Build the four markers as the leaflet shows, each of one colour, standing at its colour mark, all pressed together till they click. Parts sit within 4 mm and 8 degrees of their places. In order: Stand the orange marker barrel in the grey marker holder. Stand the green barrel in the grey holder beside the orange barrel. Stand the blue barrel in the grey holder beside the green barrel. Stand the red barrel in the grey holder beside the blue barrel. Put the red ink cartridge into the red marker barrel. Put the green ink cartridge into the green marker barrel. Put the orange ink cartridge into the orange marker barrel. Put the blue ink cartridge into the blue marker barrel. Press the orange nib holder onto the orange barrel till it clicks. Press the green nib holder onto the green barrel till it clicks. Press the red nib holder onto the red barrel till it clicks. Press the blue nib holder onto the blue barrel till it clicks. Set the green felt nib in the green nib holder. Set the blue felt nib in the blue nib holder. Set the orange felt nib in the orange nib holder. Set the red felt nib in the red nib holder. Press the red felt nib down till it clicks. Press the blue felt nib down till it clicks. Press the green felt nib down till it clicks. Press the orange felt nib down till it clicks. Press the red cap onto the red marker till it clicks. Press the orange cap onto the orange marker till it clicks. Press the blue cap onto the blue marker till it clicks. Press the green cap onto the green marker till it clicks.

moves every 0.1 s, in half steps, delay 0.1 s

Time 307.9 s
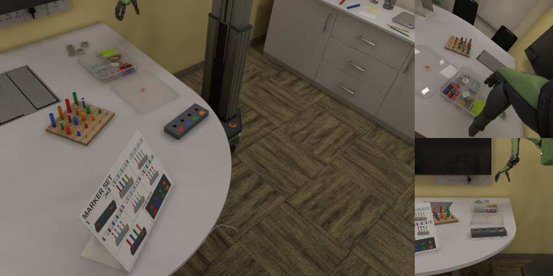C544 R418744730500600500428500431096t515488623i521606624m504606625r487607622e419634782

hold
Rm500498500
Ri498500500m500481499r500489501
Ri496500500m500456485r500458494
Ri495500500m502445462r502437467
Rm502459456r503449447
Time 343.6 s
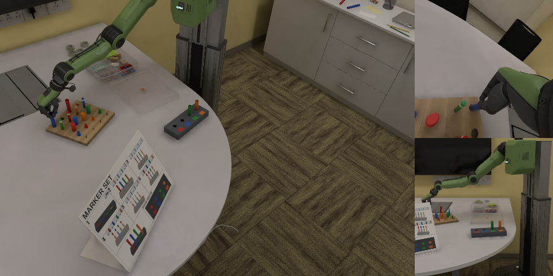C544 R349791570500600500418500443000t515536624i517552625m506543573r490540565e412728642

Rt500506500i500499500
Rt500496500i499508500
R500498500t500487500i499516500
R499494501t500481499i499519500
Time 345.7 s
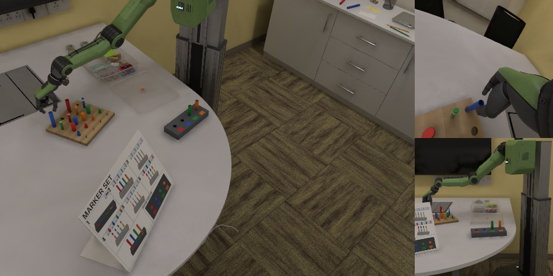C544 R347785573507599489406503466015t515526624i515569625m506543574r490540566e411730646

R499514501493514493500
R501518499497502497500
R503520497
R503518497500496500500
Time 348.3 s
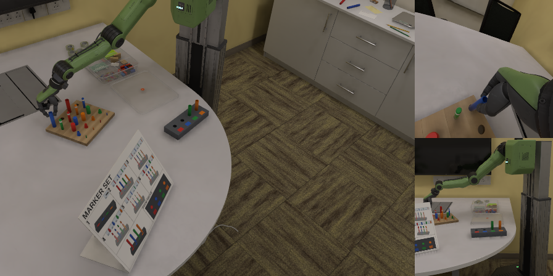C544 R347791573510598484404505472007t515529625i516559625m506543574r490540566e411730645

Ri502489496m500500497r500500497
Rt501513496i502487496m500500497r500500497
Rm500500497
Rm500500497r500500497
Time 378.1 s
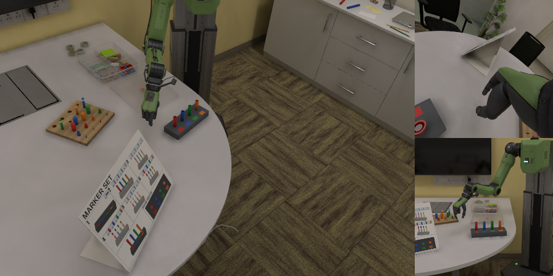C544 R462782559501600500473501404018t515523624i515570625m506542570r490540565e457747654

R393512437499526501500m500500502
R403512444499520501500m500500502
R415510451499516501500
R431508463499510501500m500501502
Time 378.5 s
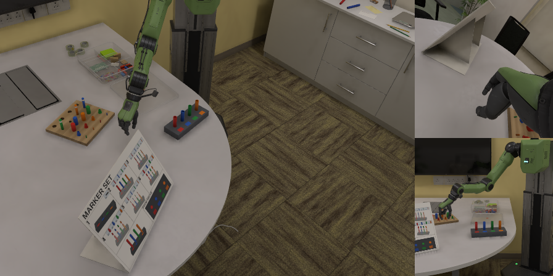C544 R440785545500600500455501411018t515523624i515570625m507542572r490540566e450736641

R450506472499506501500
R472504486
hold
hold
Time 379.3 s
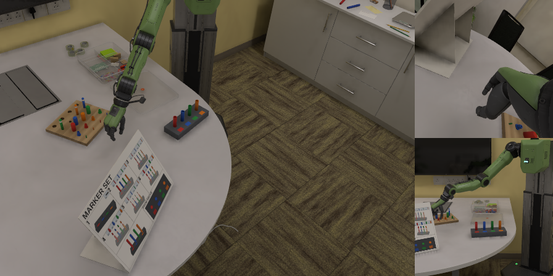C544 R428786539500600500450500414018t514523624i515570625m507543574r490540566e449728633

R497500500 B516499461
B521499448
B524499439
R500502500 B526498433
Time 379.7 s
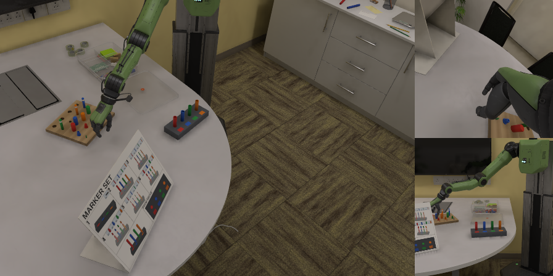C544 R410786543499600500441500420018t515523624i515570625m507543574r490540566e440728635

R499500501500502500500 B528498430
B527498433
B524499440
R501500499500500500500 B520499450
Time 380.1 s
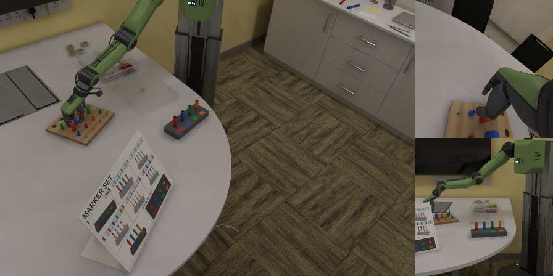C544 R376786556500600500425500434018t515523624i515570625m507543574r490540566e425728639

B515499462
B509500476
R504498501
R504496498
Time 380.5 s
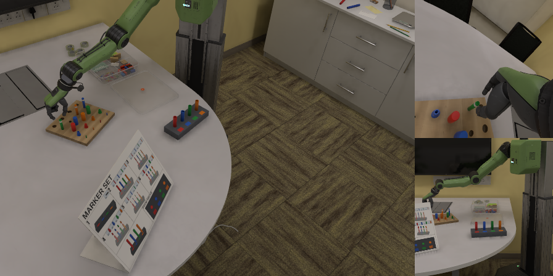C544 R358786566500600500417500444018t515523624i515570625m507543574r490540566e417728643

R503498500
hold
hold
hold
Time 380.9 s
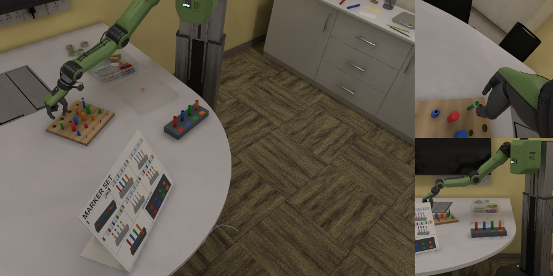C544 R359786566500600500418500443018t515523624i515570625m507543574r490540566e417728643

hold
R500498500500500500500
R500500500
hold
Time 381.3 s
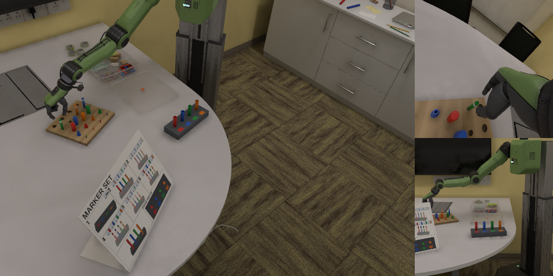C544 R359786566500600500417500444018t515523624i515570625m507543574r490540566e417728643

hold
hold
R501506499500498500500t500504500i500495500
R503514497500496500500
R503518497i500495500
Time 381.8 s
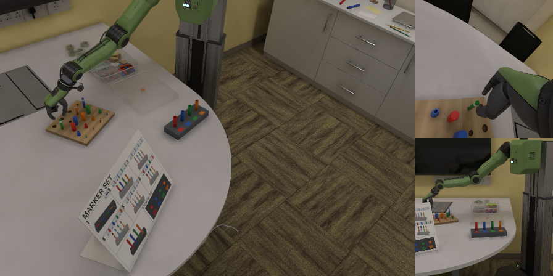C544 R359787566500600500418500443015t515525624i515568625m507543574r490540566e417727643

R501518499500498500500t500503500i500495500
R500516500500498500500t500503500i500495500
R500516500500498500500t500503500i500495500
R500512500500498500500t500503500i500494500
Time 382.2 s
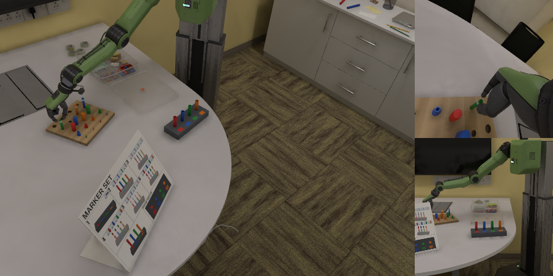C544 R359791566500600500419500441009t515529624i515562626m507543574r490540566e418727641

R500506500t500503500i501494500
Rt500504500i501494500
Ri501494500
Rt500501500i500497499
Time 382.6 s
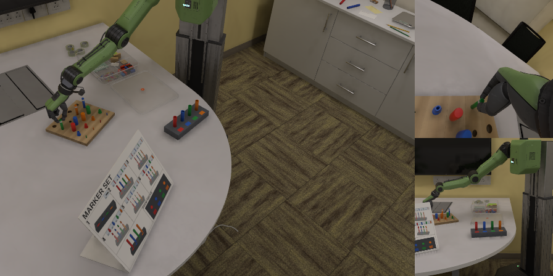C544 R359792566500600500419500441003t515532624i516556626m507543574r490540566e418726640

Rt501506498i501492497m500500499r500500499
Rt501511496i502488494m500500497r500500497
Rt502515495
R500496500t502518495i502488495m500500497r500500497
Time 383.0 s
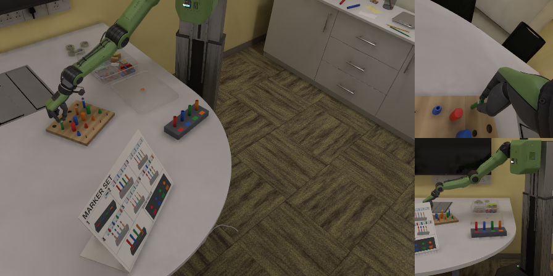C544 R359793566500600500419500441002t515531624i516553626m507543572r490540564e418726641

R500480500500502500500t501516496i502486495m500500497r500500497
R503458500500504500500t501514497m500500497
R514434502500506500500t501512497i503484494m500500497r500500497
R533420508
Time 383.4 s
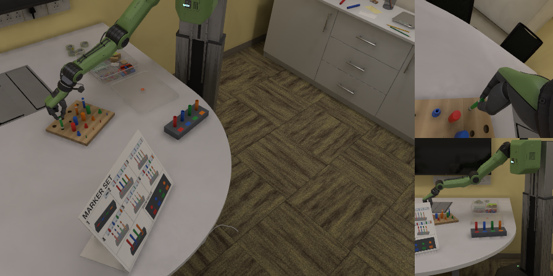C544 R359786566500600500418500443000t515534624i516555626m507543568r490540560e417727642

R566432513500498500500t501513496i503484494m500500497r500501497
R598452520500492500500
R616466523501484499500m500500497
R625474525501478499500m500501498r500501499
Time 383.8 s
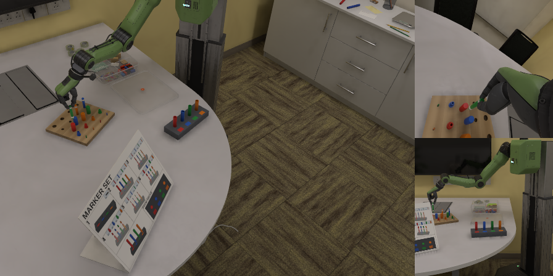C544 R375772569499600499420499440001t515534624i517555626m507544565r490541557e421736651

R630480525501472499500
R632482523501466499500
R632484523501462499500m500501499r500501499
R632488523501460499500
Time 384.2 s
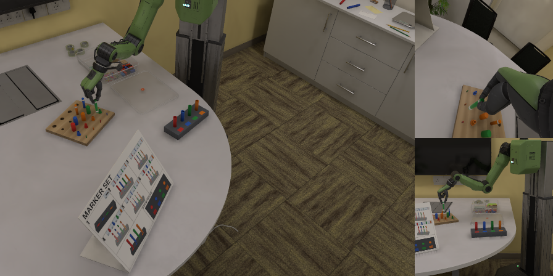C544 R402767575499600500435499424001t515534624i517555626m507544564r490542556e431747660

R623490521501462499500
R612492519501464499500
R592496514501468499500
R570498511501476499500
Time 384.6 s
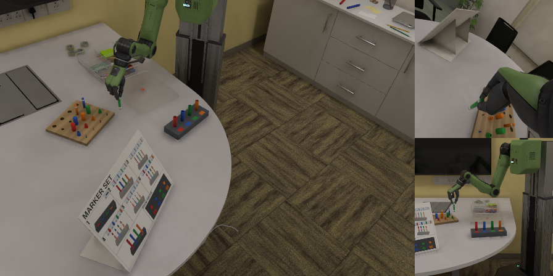C544 R427765580500600500459499409001t515534624i517555626m507545563r490543556e447753665

R543498506501486499500
hold
R504500498500498500500
hold
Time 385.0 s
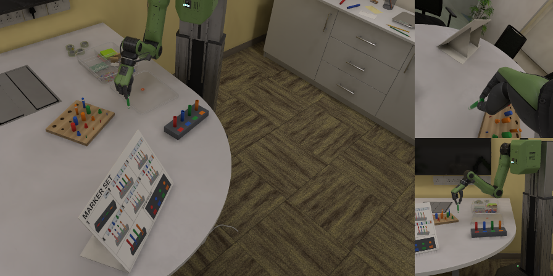C544 R434765582500600500467500406001t515534624i517555626m507545563r490543556e454755666

hold
B497500506
B492500517
Rt502513496 B485500532
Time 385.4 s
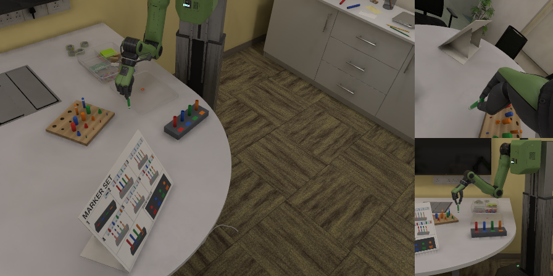C544 R436765581500600500469500405001t515534624i517555626m507545563r490543556e455755666

R503498503 B479499545
R504498501 B473499557
B469498566
B466498572
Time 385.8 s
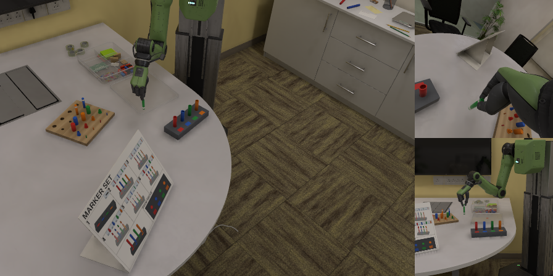C544 R454765582500600500482500402002t516534624i517555626m507545563r490543556e461755668

R500500500500500500500 B464497575
B464497575
B466497571
B468498565
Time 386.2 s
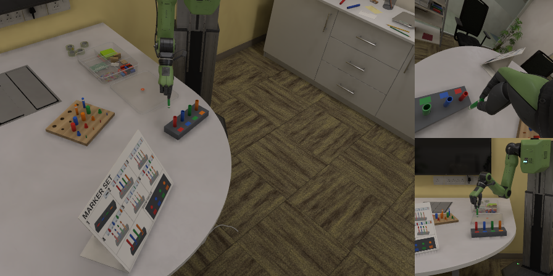C544 R484765588500600500505500400002t516534624i517555626m507545563r490543556e470755672

B472498557
B477498547
R500500500 B483499533
B490499518
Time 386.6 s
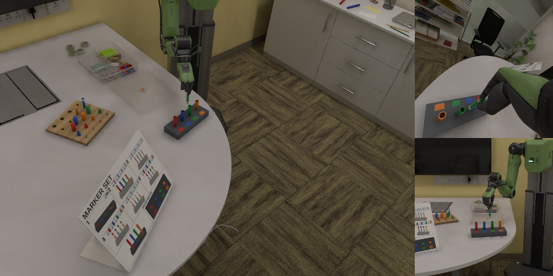C544 R504765596500600500521500402002t516534624i517555626m507545563r490543556e477755678

R499502499
hold
R500500497
hold
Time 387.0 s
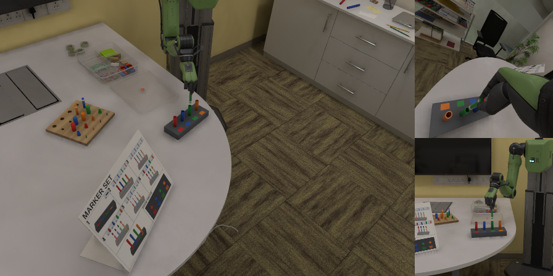C544 R505765597500600500523500403002t516534624i517555626m507545563r490543556e478755679

hold
hold
hold
B500500500
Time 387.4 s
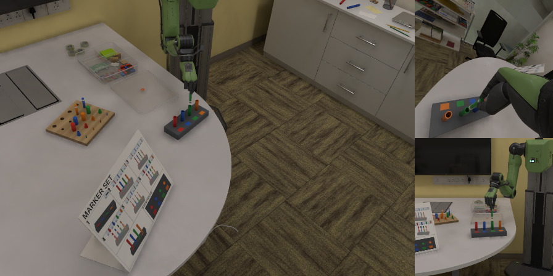C544 R505765597500600500523500403002t516534624i517555626m507545563r490543556e478755679

hold
hold
R500512503
R500524503500498500500
R500524503499496501500
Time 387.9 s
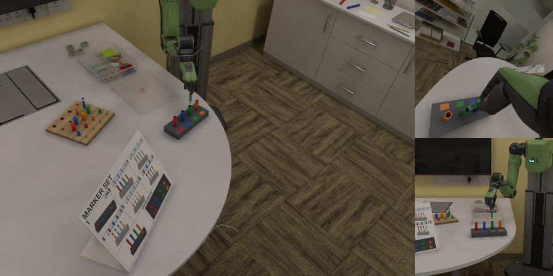C544 R505766597500600500523500403002t516534624i517555626m507545563r490543556e478755680

R501518501
R501514501
R500516500
R500530500
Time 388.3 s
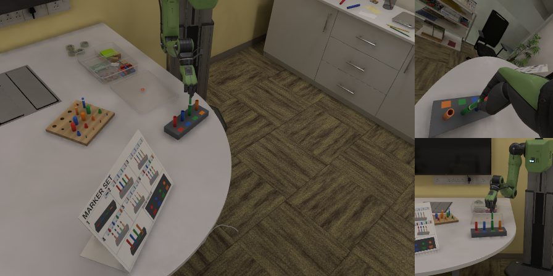C544 R506770598499600499525499403002t516533624i517555626m507545563r490543556e477756682

R500546500
R500556500
R501554499
R500538500
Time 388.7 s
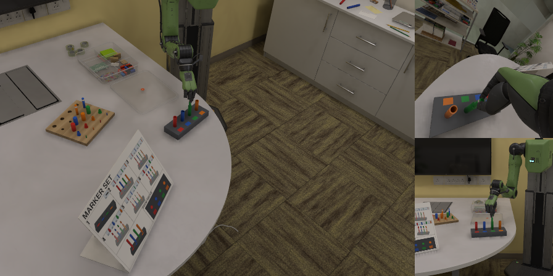C544 R505779598499600499525500403002t516533624i517555626m507545563r490543556e476756686

R500518500
R500506500
hold
hold
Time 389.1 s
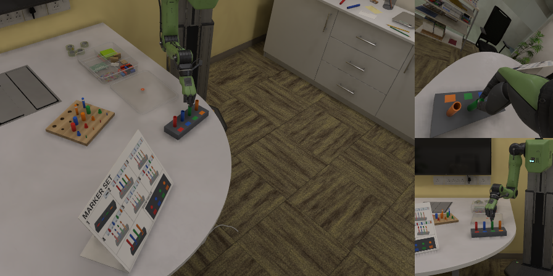C544 R506785598500600499525500403002t516533624i517555626m507545563r490543556e476757687

Rt501507498i501492497
R500498500t500499500i500499500
R500496500t500498500i500501500
R499494499t500497500i500503500
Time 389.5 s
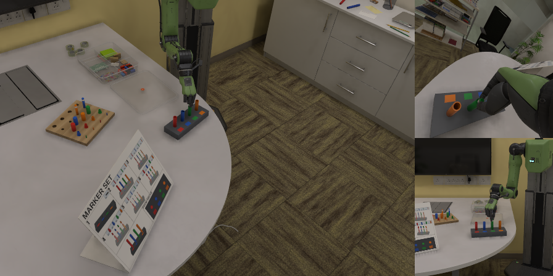C544 R505784598500600499525500403004t516532625i517556627m507545563r490543556e476757687

R489488488500504500500t500497500i500504500
R475482477500512500500t500493500i499511499m500500502r500499502
R446482471501522501500i499511499m500498506r500499505
R419482471501534501500t500497500i499508499m500499504r500499505
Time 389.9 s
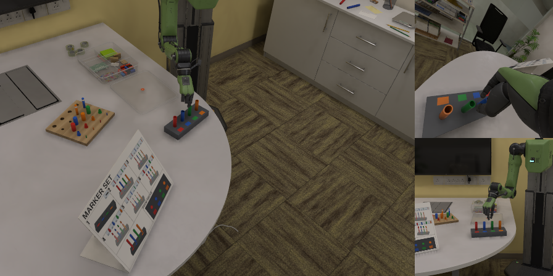C544 R501782594499600499518500402012t516527625i516563626m507545564r490542557e474756685

R396482475500544500500i499503500m500499507r500499506
R383484479500548500500m500500506r500499505
R379490483500550500500r500499504
R380492487500552500500
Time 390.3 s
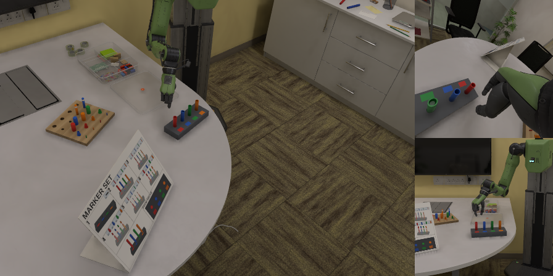C544 R479778589500600500485500401016t516525625i515568626m507543572r490541564e459753679

R385492489500552500500m499500502r500500501
R389492490499552501500r500500501
R395494492500552500500
R399496496500552500500
